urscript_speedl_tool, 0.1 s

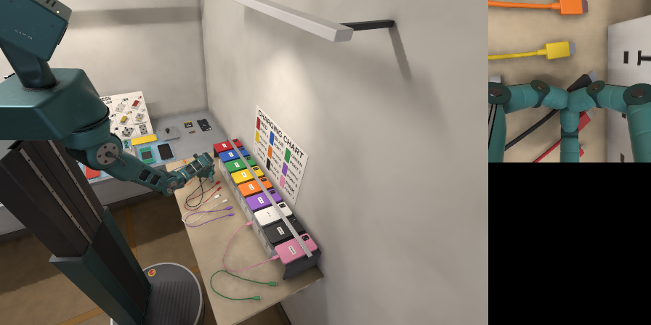R -160 988 987, 31 84 44, 95 -27 -15, 0, tips 0 -9 136, 5 3 134, -9 5 137. Base. Camera 1016, 2 67 75, 100 -3 0

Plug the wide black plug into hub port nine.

speedl(in_tool([0.059, 0.038, -0.182, -0.36, -0.05, 0.48]), a=5)
rq_move(255)
set_thumb([0.000, 0.021, -0.007])
set_index([-0.020, -0.010, -0.017])
set_middle([0.020, -0.010, -0.018])
set_base([0.000, 0.000, 0.00])
